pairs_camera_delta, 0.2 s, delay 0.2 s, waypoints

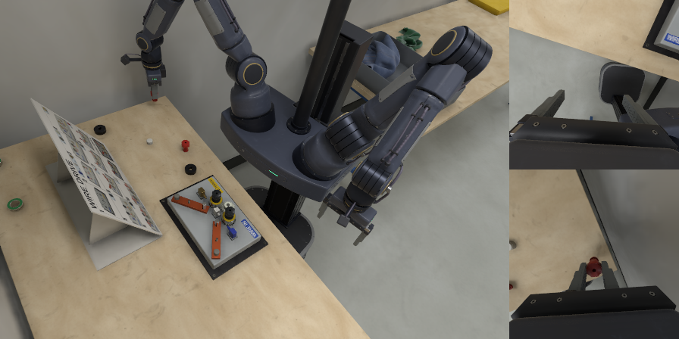R -379 -291 1306, -15 62 77, -30 -77 56, 27. L 233 159 953, -14 63 77, -75 -57 33, 110. Base. Camera 1791, 15 -63 -77

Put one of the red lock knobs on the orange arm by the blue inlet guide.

R: position x=+40 y=+5 z=-88 rotation rx=+3.1 ry=-13.1 rz=-16.3 grip=-12 | L: position x=+1 y=+0 z=+0 rotation rx=+0.0 ry=-0.1 rz=+0.1 | base forward=+0 left=+0 turn_left=-0.1
